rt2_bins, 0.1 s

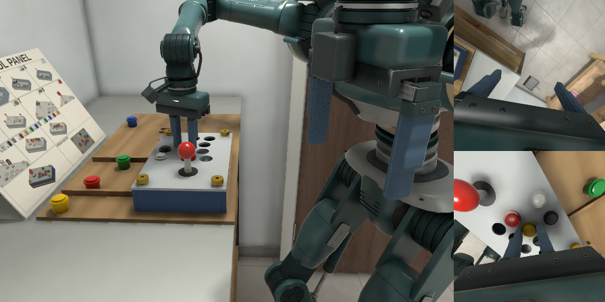R 404 -181 86, 0 0 -100, 70 -71 0, 30. L 335 289 256, 0 0 -100, 0 100 0, 110. Base. Camera 546 537 401, -29 -86 -42, -95 32 -1

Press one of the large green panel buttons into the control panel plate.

0 126 127 130 128 128 128 179 128 128 128 128 128 128 0 128 128 128
